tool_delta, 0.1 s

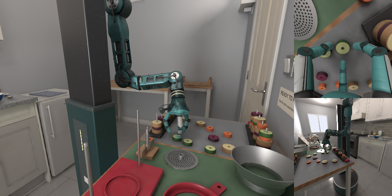R 134 329 660, -1 100 0, 0 0 100, 55, tips 0 -36 153, 31 18 152, -31 18 152. Base. Camera 1231, 0 25 97, 100 2 0

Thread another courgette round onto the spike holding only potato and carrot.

R500500504500500500501t500500500i500499500m501500500
